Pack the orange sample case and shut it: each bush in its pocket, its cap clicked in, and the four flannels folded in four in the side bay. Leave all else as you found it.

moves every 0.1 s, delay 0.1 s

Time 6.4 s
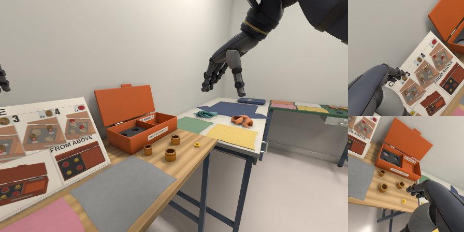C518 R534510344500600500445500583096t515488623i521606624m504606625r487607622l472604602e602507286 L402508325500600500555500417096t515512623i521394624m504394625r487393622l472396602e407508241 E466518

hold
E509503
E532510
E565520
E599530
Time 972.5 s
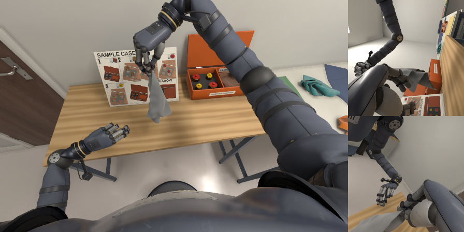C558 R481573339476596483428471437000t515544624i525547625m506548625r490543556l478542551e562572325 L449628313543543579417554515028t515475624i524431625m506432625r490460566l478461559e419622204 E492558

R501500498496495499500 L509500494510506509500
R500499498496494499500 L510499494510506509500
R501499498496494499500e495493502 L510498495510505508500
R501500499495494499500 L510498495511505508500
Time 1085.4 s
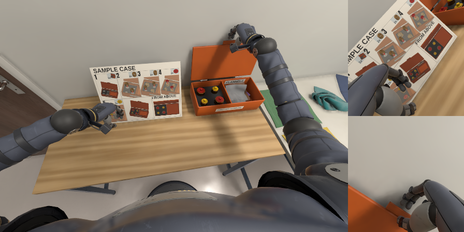C558 R573593418491577564489436576020t515529624i524564625m506565625r490540566l478539560e602597296 L438630326503600508470509405030t515476624i524431625m506431625r490459566l479460559e369577245 E492558

hold
R500502500
hold
Ri500499500
R500501500499500500500m500499500
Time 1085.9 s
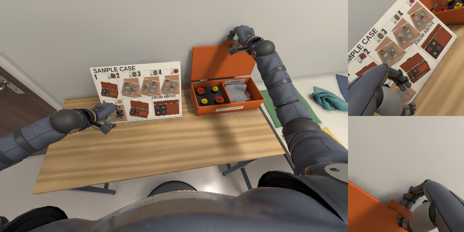C558 R573594418491576564489435576021t515529624i524565625m506565625r490540566l478539560e602597296 L438630326503600508470509405030t515476624i524431625m506431625r490459566l479460559e369577246 E492558

R501500497498500500500
R501499493497500500500
R501498490497500500500m500498500
R502498489496500499500i499498500
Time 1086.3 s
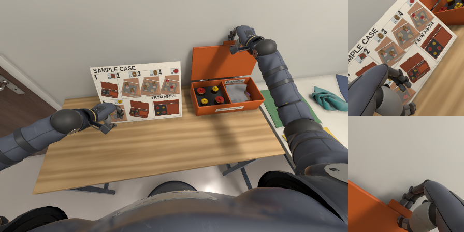C558 R573594415491578562489438578021t515529624i524566626m506566626r490540566l478539560e603597294 L438630326503600508470509405030t515476624i524431625m506431625r490459566l479460559e369577245 E492558

R502498490496500499500i499497500
R501499490496500499500
R501499490496500500500i500497499m500497499
R502499490495500500500
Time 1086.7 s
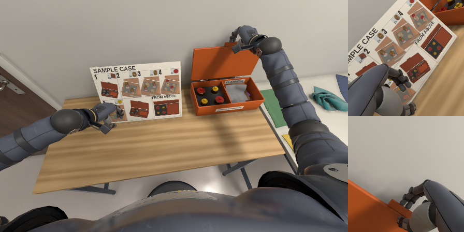C558 R574592411492581558489442581021t515529624i523565626m506565626r490540566l478539560e606596293 L438630326503600508470509405030t515476624i524431625m506431625r490459566l479460559e369577246 E492558

R502500491495500499500
R501500492495500499500
R501501495
hold
